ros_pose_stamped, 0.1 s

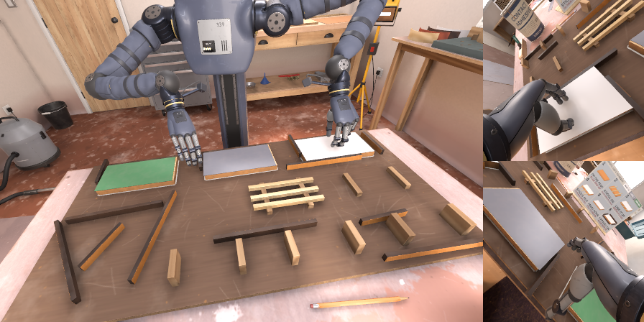R 467 -46 64, 3 -4 -100, 85 52 1, 96, tips 14 -27 114, 21 121 114, 4 122 116, -12 122 111, -28 117 92. L 377 421 57, -9 -3 -100, -96 -25 9, 39, tips 15 -20 125, 24 -73 126, 6 -74 125, -10 -40 66, -21 -39 59. Base. Camera 1030 206 482, -77 -12 -63, -10 99 -6
right_pose: {position: {x: 0.4669, y: -0.0458, z: 0.0643}, orientation: {x: 0.488, y: 0.873, z: -0.009, w: 0.022}}
right_gripper: {position: 0.0960}
right_thumb: {thumb_x: 0.0140, thumb_y: -0.0272, thumb_z: 0.1139}
right_index: {index_x: 0.0214, index_y: 0.1209, index_z: 0.1145}
right_middle: {middle_x: 0.0037, middle_y: 0.1219, middle_z: 0.1156}
right_ring: {ring_x: -0.0125, ring_y: 0.1225, ring_z: 0.1114}
right_little: {little_x: -0.0283, little_y: 0.1174, little_z: 0.0920}
left_pose: {position: {x: 0.3771, y: 0.4206, z: 0.0566}, orientation: {x: 0.789, y: -0.612, z: -0.026, w: 0.039}}
left_gripper: {position: 0.0388}
left_thumb: {thumb_x: 0.0149, thumb_y: -0.0198, thumb_z: 0.1246}
left_index: {index_x: 0.0242, index_y: -0.0735, index_z: 0.1256}
left_middle: {middle_x: 0.0063, middle_y: -0.0737, middle_z: 0.1252}
left_ring: {ring_x: -0.0097, ring_y: -0.0401, ring_z: 0.0661}
left_little: {little_x: -0.0212, little_y: -0.0394, little_z: 0.0595}
base: {forward: 0.0000, left: 0.0000, turn_left: 0.000}

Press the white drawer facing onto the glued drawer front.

right_pose: {position: {x: 0.4679, y: -0.0467, z: 0.0637}, orientation: {x: 0.488, y: 0.873, z: -0.009, w: 0.022}}
right_thumb: {thumb_x: 0.0144, thumb_y: -0.0281, thumb_z: 0.1139}
right_index: {index_x: 0.0213, index_y: 0.1204, index_z: 0.1144}
right_middle: {middle_x: 0.0037, middle_y: 0.1211, middle_z: 0.1155}
right_ring: {ring_x: -0.0124, ring_y: 0.1225, ring_z: 0.1114}
right_little: {little_x: -0.0287, little_y: 0.1179, little_z: 0.0914}
left_pose: {position: {x: 0.3725, y: 0.4214, z: 0.0508}, orientation: {x: 0.788, y: -0.614, z: -0.018, w: 0.025}}
left_gripper: {position: 0.0391}
left_thumb: {thumb_x: 0.0151, thumb_y: -0.0203, thumb_z: 0.1246}
left_index: {index_x: 0.0243, index_y: -0.0733, index_z: 0.1256}
left_middle: {middle_x: 0.0062, middle_y: -0.0738, middle_z: 0.1251}
left_ring: {ring_x: -0.0097, ring_y: -0.0401, ring_z: 0.0657}
left_little: {little_x: -0.0207, little_y: -0.0387, little_z: 0.0589}
base: {forward: 0.0001, left: 0.0000, turn_left: 0.000}
